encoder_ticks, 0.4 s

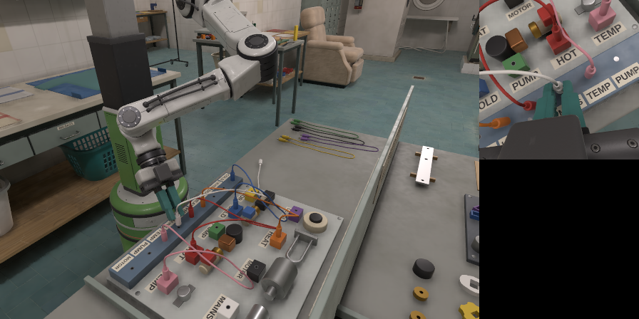R joints 23 73 109 98 -31 -88 -111, 583 -452 71, 60 -22 -76, -35 -94 -1, 12. Torso joints 562. Base. Camera 1000 -837 535, -45 73 -50, 85 52 -1
2304,2874,3287,3163,1694,1044,781,12,562,0,0,2048

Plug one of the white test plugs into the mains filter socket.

2308,2865,3300,3147,1702,1064,771,0,562,0,0,2048
